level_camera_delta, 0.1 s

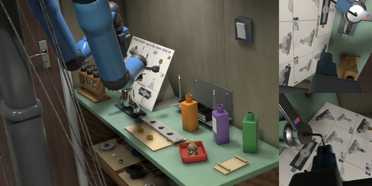R -92 629 1912, -13 50 85, -8 -86 50, 3. L -130 549 1998, 14 98 17, -87 20 -44, 0. Base. Camera 801, -4 35 94, 99 10 0

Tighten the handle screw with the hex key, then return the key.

R501500499500503500497 L500500500 B500500500
